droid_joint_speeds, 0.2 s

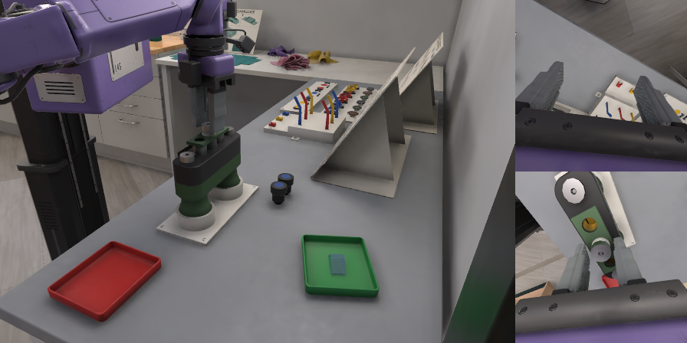R joints 100 75 94 127 -37 -124 -141, 395 -277 1039, 0 0 -100, 83 -56 0, 35. L joints 142 40 68 124 100 99 -137, 345 98 1114, 0 0 -100, 0 100 0, 94. Torso joints 753. Base. Camera 546 -909 1269, -8 89 -46, 99 10 2

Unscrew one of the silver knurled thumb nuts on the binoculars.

[0.20, 0.01, -0.20, 0.02, 0.00, 0.07, 1.98, 0.63, 0.00, 0.00, 0.00, 0.00, 0.00, 0.00, 0.00, 0.00, 0.000, 0.000, 0.000, 0.00]
